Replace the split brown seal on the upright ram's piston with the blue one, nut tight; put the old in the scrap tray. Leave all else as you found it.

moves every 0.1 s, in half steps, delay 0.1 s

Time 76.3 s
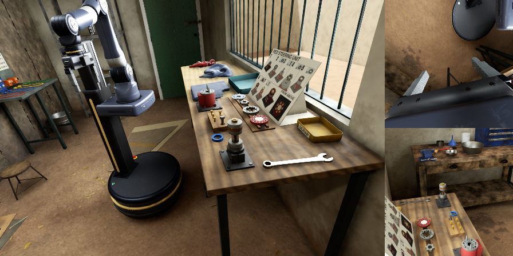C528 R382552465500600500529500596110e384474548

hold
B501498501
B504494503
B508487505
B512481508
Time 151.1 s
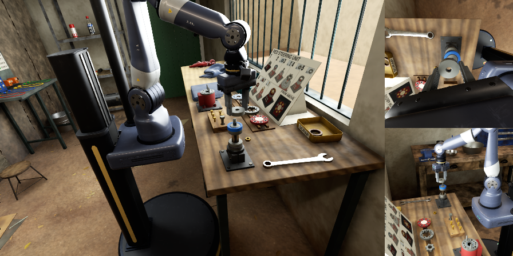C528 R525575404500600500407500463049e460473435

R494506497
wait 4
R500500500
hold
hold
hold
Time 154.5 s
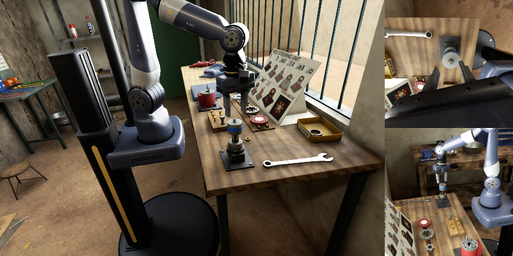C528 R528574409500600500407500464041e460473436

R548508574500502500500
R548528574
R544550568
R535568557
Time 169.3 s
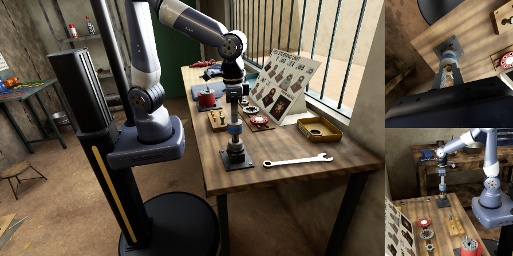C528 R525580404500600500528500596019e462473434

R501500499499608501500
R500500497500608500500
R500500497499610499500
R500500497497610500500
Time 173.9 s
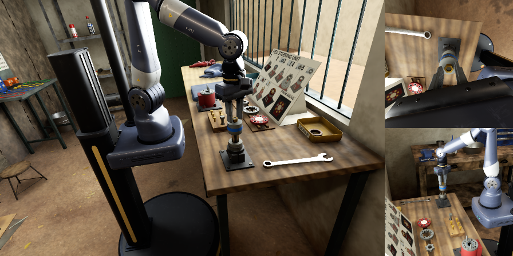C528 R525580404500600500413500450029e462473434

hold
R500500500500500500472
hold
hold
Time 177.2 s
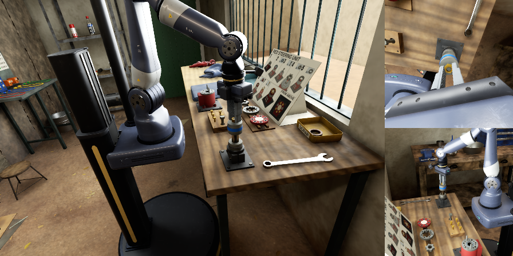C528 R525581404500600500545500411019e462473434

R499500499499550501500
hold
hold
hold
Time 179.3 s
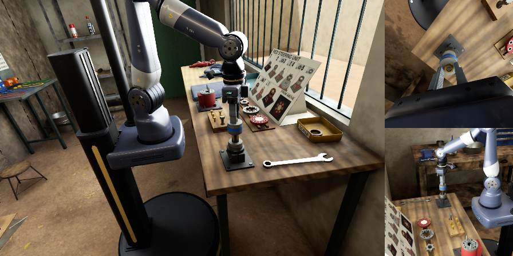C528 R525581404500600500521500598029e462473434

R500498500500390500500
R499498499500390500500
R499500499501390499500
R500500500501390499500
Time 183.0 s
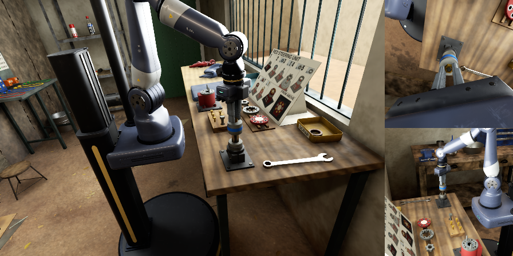C528 R525581404500600500585500553019e463474434

R500500497499612501500
R500500497499610501500
R500500497499608501500
R500500497499610501500
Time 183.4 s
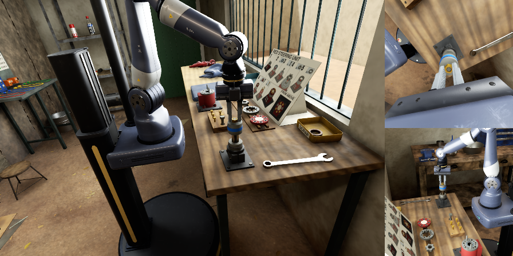C528 R525581404500600500593500463019e463474434

R499500499499610501500
R499500499497608500500
R499500499497598500500
R499500499500582500510
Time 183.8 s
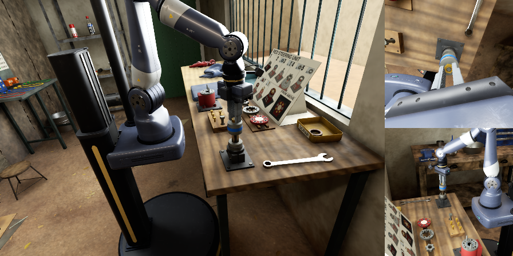C528 R525581404500600500545500410019e463474434

R499500499500548500500
hold
R499500499500502500500
hold
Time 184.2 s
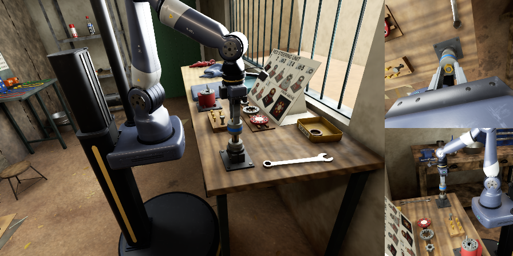C528 R525581404500600500507500400029e463474433

hold
hold
R500498500500464500500
R500498500500428500500
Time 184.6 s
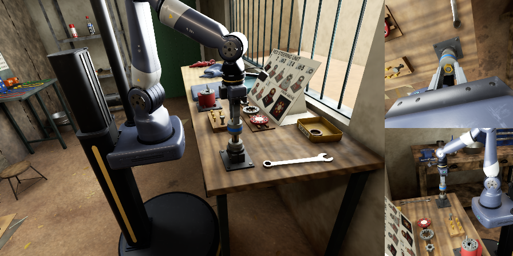C528 R525581404500600500511500401029e463474433

R500500500500408500500
R500500500500396500500
R500500500500390500500
R500500500501392499500
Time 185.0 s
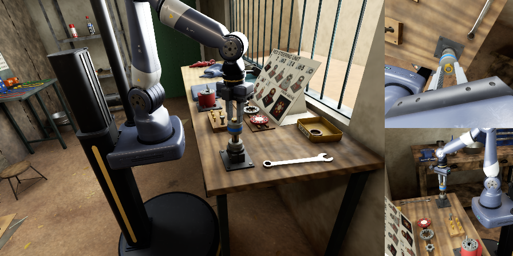C528 R525581404500600500574500433029e463474434

R499500501501392499500
R497498500500390500500
R499498499500388500500
R500500500500390500500
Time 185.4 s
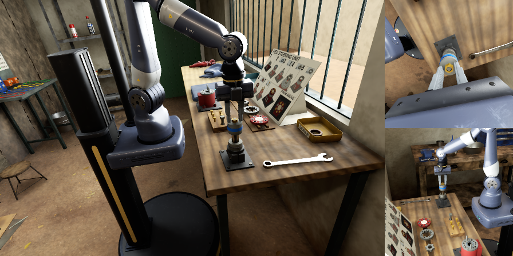C528 R525581404500600500599500511029e462473434

R500500500500392500500
R500500500500390500500
R500500500500390500500
R500500500500390500500
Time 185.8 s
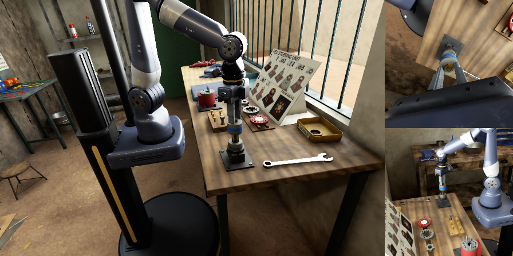C528 R525581404500600500559500581029e462473434

R499500499501390501500
R499500499501392501500
R500500500500390500500
R500498500500390500500
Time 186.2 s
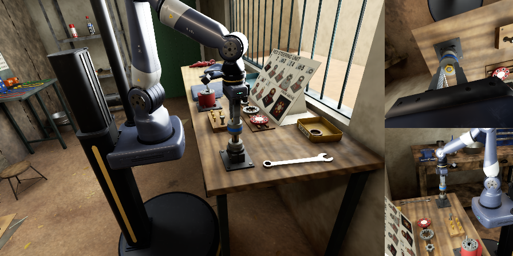C528 R525581404500600500480500598029e463474433

R500498500500388500500
R500500500501390499500
R499500499501392499500
R499500499500388500500
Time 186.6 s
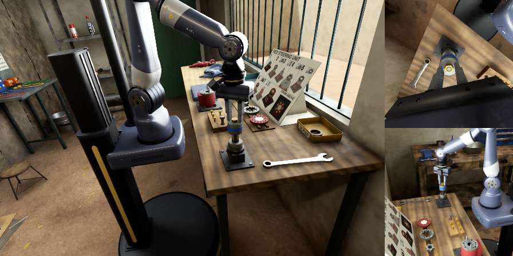C528 R525581404500600500414500550029e463474434

R500500500500390500500
R500500500500392500500
R500498500500402500500
R499498501500416500500
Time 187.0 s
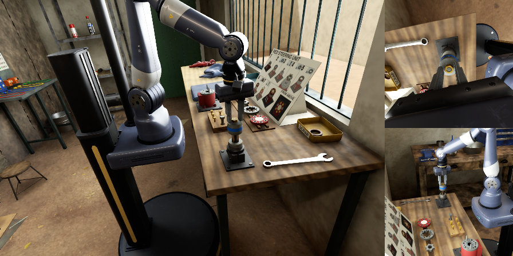C528 R525581404500600500404500472029e463474433

R500500500501450499500
R499500499
hold
R500500500500500500472
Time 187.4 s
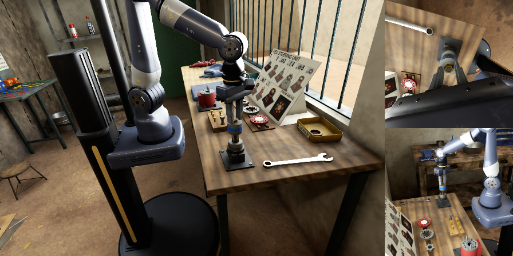C528 R525581404500600500417500444029e463474433

R500500500
hold
hold
hold
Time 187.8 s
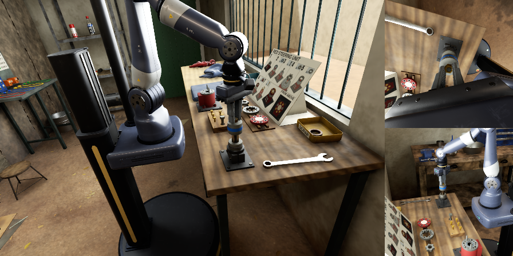C528 R525581404500600500417500444019e463474433

hold
R499500499500538500500
R499500499499578501500
R499500499499598501500
R500500500499606501500
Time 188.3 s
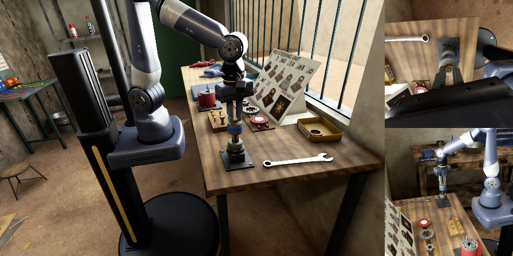C528 R525581404500600500402500478019e463474433

R500500500500610500500
R500500500500608500500
R500500500500610500500
R500500500500610500500
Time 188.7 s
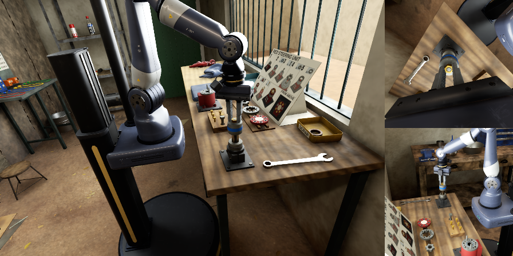C528 R525581404500600500424500565019e463474434

R500500500499612501500
R500500500499612501500
R500500500500610500500
R501500499500610500500
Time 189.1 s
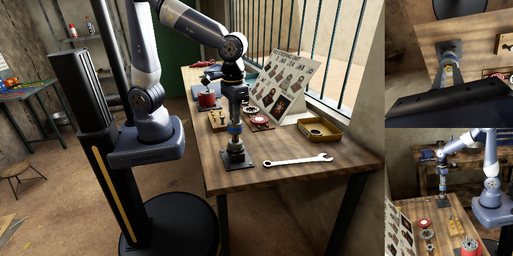C528 R525581404500600500488500599019e463474434

R501500499500610500500
R501500499500610500500
R501500499499610499500
R500500497499610499500
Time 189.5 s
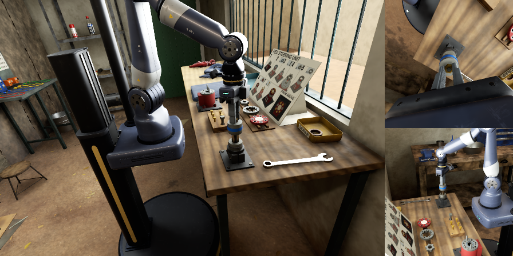C528 R525581404500600500566500575019e463474434

R500500497500608500500
R500500497500610500500
R500498497499612501500
R500498497499610501500
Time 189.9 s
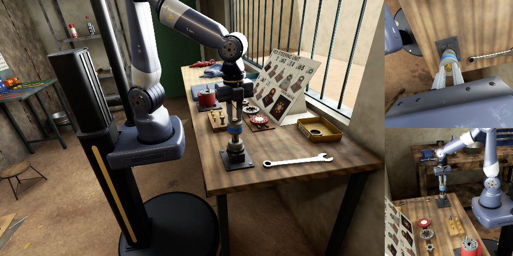C528 R525581404500600500600500502019e463474434

R500500497499610501500
R500500497499608499500
R499498499497604500500
R499500499499588501500
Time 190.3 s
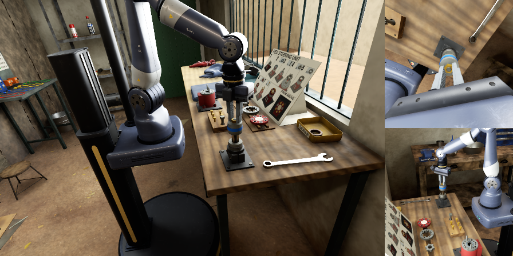C528 R525581404500600500569500428019e463474433

R499500499500554500500
hold
hold
R500500500500502500500
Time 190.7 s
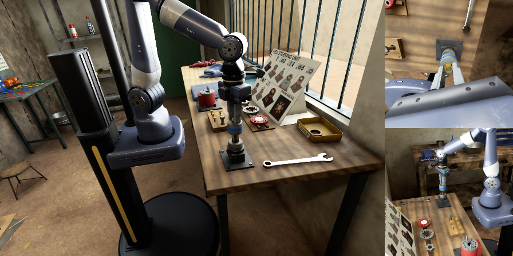C528 R525581404500600500543500410021e463474434

hold
R500500500500502500514
hold
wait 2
R499496499500500500536
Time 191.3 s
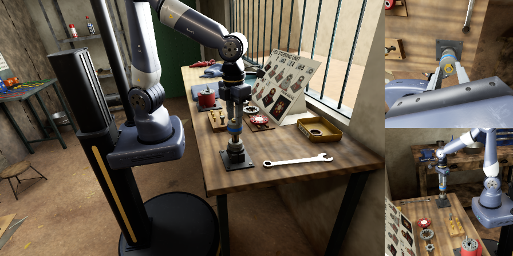C528 R525581404500600500542500409035e463474434

R499484499
R500468500
R500448500
R500430500
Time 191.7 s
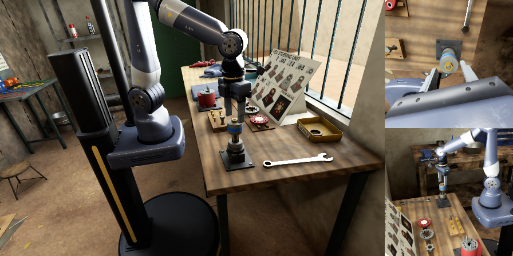C528 R525578404500600500542500409061e461473434

R499430499
R500442500
R500458500
R500474500
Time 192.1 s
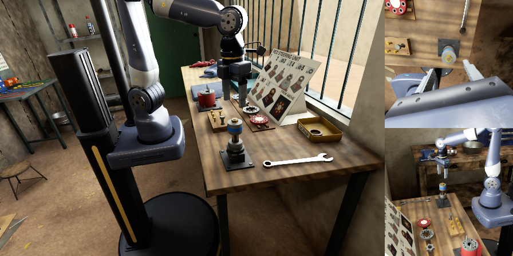C528 R525564404500600500542500409071e454472438

R499486499
hold
hold
hold
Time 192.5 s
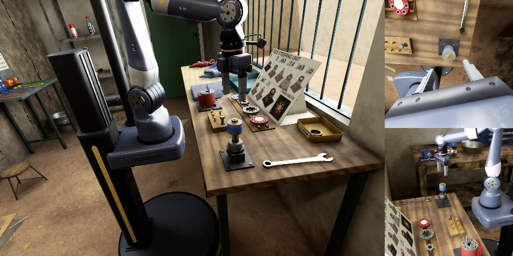C528 R525560404500600500542500409071e453472438

hold
hold
R503502500
hold
R500500500
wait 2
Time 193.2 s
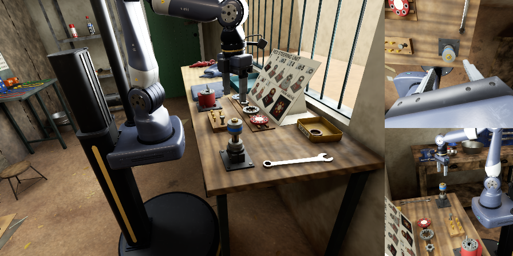C528 R525560404500600500542500409071e453472438

hold
hold
hold
hold
